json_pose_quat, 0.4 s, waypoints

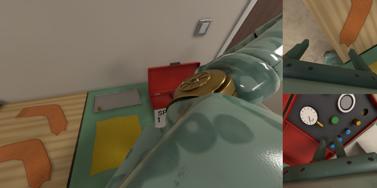R 66 -549 877, -1 1 -100, -98 -18 1, 25. L 455 260 949, 26 0 -97, 0 -100 0, 110. Base. Head -57 48. Camera 114 -66 1359, 36 -56 -74, -84 -54 0
{"right": {"position": [0.066, -0.549, 0.877], "rotation": [0.003, 0.769, -0.640, -0.008], "gripper": 0.025}, "left": {"position": [0.455, 0.260, 0.949], "rotation": [0.001, -0.991, -0.002, -0.131], "gripper": 0.110}, "base": [0.000, 0.000, 0.000], "head": [-0.996, 0.836]}

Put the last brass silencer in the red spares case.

{"right": {"position": [0.199, -0.479, 0.874], "rotation": [-0.001, 0.818, -0.576, -0.004]}}
